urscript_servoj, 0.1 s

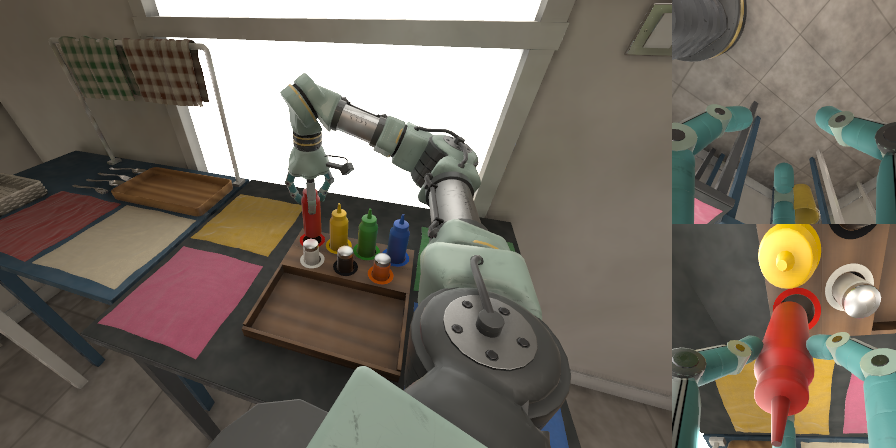R joints 84 73 -66 95 -145 135 78, 449 -502 154, 6 -6 -100, 30 95 -4, 40, tips 0 -27 146, 25 14 146, -25 15 146. L joints 102 58 -80 114 -126 134 99, 419 301 199, 0 0 -100, 0 100 0, 58, tips 0 37 146, 32 -19 147, -32 -19 147. Torso joints 280. Base. Head -55 38. Camera 74 -72 528, 45 -65 -62, -82 -57 0
servoj([1.4733, 1.2711, -1.1575, 1.6638, -2.5382, 2.3557, 1.3600]) # right
rq_move(182) # right
set_thumb([0.000, -0.027, 0.146]) # right
set_index([0.025, 0.014, 0.146]) # right
set_middle([-0.025, 0.015, 0.146]) # right
servoj([1.7750, 1.0162, -1.3897, 1.9932, -2.1941, 2.3441, 1.7246]) # left
rq_move(151) # left
set_thumb([0.000, 0.037, 0.146]) # left
set_index([0.032, -0.019, 0.147]) # left
set_middle([-0.032, -0.019, 0.147]) # left
set_torso([0.280])
set_base([0.000, 0.000, 0.0000])
set_head([-0.9594, 0.6618])

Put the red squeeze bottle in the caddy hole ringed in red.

servoj([1.4375, 1.2719, -1.1394, 1.6946, -2.5202, 2.3334, 1.4049]) # right
rq_move(209) # right
set_thumb([0.000, -0.017, 0.143]) # right
set_index([0.011, 0.006, 0.141]) # right
set_middle([-0.012, 0.007, 0.141]) # right
rq_move(152) # left
set_index([0.032, -0.019, 0.146]) # left
set_base([0.000, 0.000, -0.0005])
